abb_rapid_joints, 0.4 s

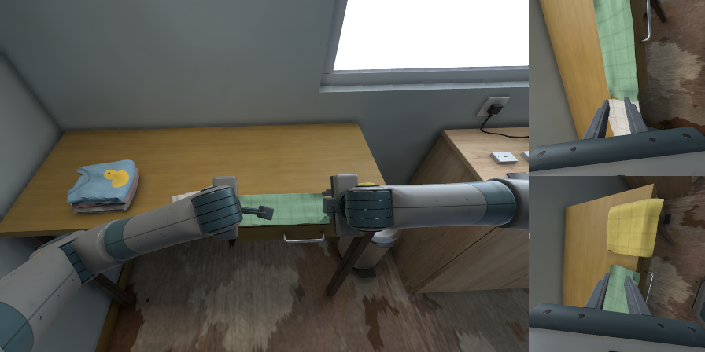R joints 61 47 -89 138 24 -91 0, 533 -198 911, 61 0 -79, -79 -1 -61, 36. L joints 43 22 -68 131 15 -112 -16, 533 62 914, 59 1 -81, -81 0 -59, 34. Torso joints 766. Base. Head -3 49. Camera 133 -5 1489, 66 -3 -75, -5 -100 0
T_ROB_R: MoveAbsJ [61.1,47.4,-89.5,138.0,23.7,-90.9,-0.4], vmax, fine, tool0;
T_ROB_R: g_MoveTo 36.0;
T_ROB_L: MoveAbsJ [43.1,22.0,-67.9,130.6,15.2,-112.0,-15.6], vmax, fine, tool0;
T_ROB_L: g_MoveTo 34.5;
Set_torso [766.3];
Set_base [0.0,0.0,0.0];
Set_head [-2.9,48.7];

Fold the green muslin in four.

T_ROB_R: MoveAbsJ [68.4,44.9,-84.4,123.5,53.8,-86.7,-11.7], vmax, fine, tool0;
T_ROB_R: g_MoveTo 39.0;
T_ROB_L: MoveAbsJ [51.1,21.2,-62.2,116.8,41.8,-109.9,-17.1], vmax, fine, tool0;
T_ROB_L: g_MoveTo 37.5;
Set_base [0.2,0.0,0.0];
